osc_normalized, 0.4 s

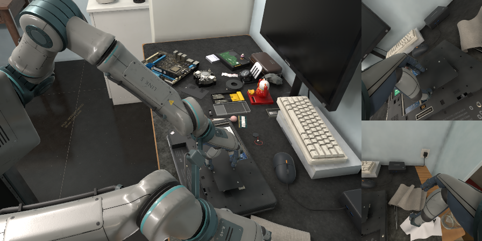R 724 87 197, -1 43 -90, 100 3 0, 76, tips 15 2 122, 24 93 122, 7 93 123, -9 31 78, -19 32 70. L 612 323 71, -1 1 -100, -76 -65 0, 51, tips 15 -13 122, 24 -77 123, 6 -79 123, -8 -29 65, -17 -31 56. Camera 736 -169 691, -34 65 -67, 89 46 -1

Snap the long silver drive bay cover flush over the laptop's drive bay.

[0.000, 0.000, 0.000, 0.000, 0.000, 0.000, -0.65, 0.000, 0.000, 0.000, 0.000, 0.000, 0.000, 0.000, 0.000, 0.000, 0.000, 0.000, 0.000, 0.000, 0.000, 0.000, -0.060, 0.456, -0.031, -0.006, -0.018, -0.001, 0.23, 0.000, 0.000, 0.000, 0.000, 0.000, 0.000, 0.000, 0.000, 0.000, -0.006, 0.002, -0.007, 0.000, 0.000, 0.000]
